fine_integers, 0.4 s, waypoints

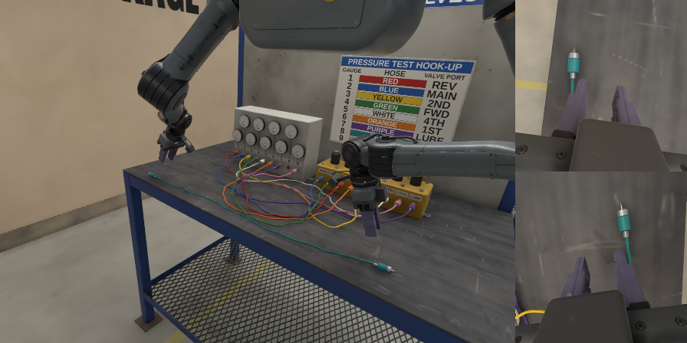R 137 -132 87, 6 -32 -94, -99 -17 -1, 31. L 37 684 90, 0 53 -85, 100 1 1, 31. Base. Camera -564 -329 492, 70 61 -37, 67 -74 5
13721,-13201,8720,22229,-18737,3847,3114,3687,68376,8961,-18925,-19249,-5459,3114,0,0,0

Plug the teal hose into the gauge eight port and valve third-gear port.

10510,-17083,6570,21311,-19404,3758,3114,-637,70994,6691,-17908,-19912,-5155,3114,-20,-11,0
